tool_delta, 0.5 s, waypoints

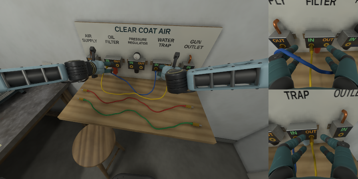R 185 303 448, 20 41 89, 97 2 -23, 37, tips 19 -27 131, 19 26 131, -19 27 131, -19 -27 131. L -170 307 500, 19 45 88, 98 -1 -20, 73, tips 18 42 131, 19 -47 130, -19 -44 131, -19 43 131. Base. Head 4 45. Camera 460, 0 71 71, 100 0 0

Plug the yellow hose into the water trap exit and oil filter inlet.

R501524445468495519501t500500500i500500500m500500500r500499500 L501503441505483498494t500500500i500507501m500500500r500499500 B500500500
